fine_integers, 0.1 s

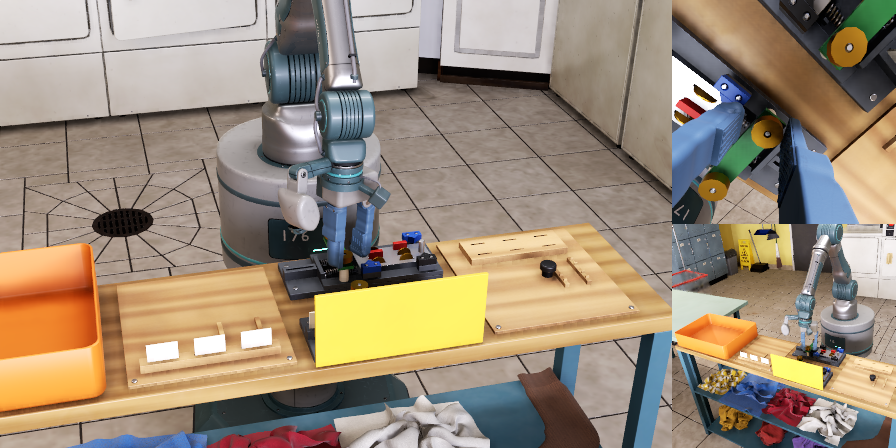R 501 31 868, 4 -5 -100, 56 -83 7, 38. Base. Camera 1927 -116 1725, -87 9 -48, 10 99 0
50126,3057,86815,29443,8995,322,3787,0,0,0

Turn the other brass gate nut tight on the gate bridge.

50712,3511,86833,26779,15284,576,4054,3,-8,-2
